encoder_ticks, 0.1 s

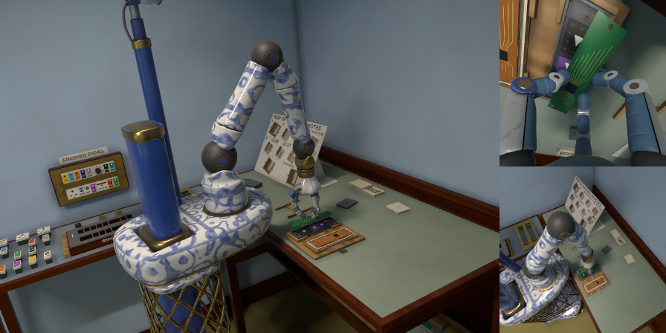R joints 17 28 3 141 -8 11 -83, 341 -72 62, 1 0 -100, 24 97 0, 33, tips 0 -27 146, 19 13 146, -19 13 146. Torso joints 584. Base. Camera -516 -1142 760, 48 81 -34, 83 -55 -13
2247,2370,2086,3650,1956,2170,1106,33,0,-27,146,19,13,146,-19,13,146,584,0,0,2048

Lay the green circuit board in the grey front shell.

2276,2393,2084,3646,1907,2153,1048,18,0,-23,145,18,10,145,-18,9,145,584,0,0,2048
